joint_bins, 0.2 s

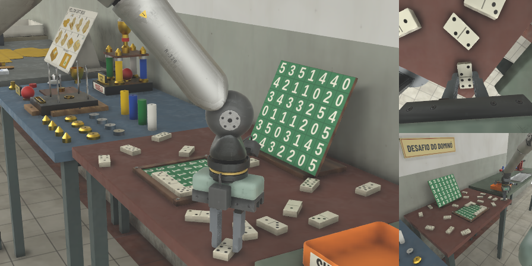R joints 47 47 10 95 -12 39 -67, 467 -354 21, 0 1 -100, 59 -81 -1, 27. Torso joints 501. Base. Camera -6 -1122 475, 46 84 -28, 88 -48 0

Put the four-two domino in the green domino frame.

128 126 128 128 128 130 128 0 128 128 128 128
